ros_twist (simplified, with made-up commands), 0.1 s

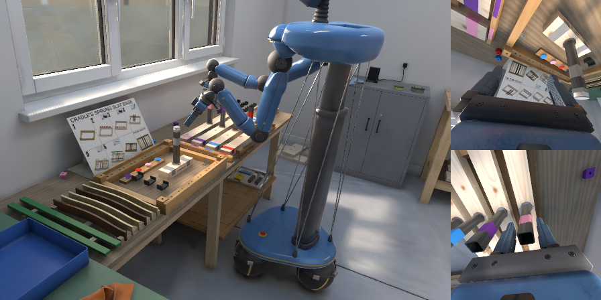R 602 116 175, -1 0 -100, 97 23 -1, 44. L 390 482 201, 44 36 -82, -63 78 1, 94. Base. Camera -824 1576 790, 60 -68 -41, -73 -68 7

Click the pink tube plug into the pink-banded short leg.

right_twist: {linear: {x: -0.003, y: -0.007, z: 0.108}, angular: {x: 0.00, y: 0.00, z: 0.00}}
right_gripper: {position: 0.044}
left_twist: {linear: {x: 0.103, y: 0.196, z: -0.015}, angular: {x: -0.11, y: 0.52, z: -0.77}}
left_gripper: {position: 0.054}
cmd_vel: {linear: {x: 0.000, y: 0.000}, angular: {z: 0.00}}
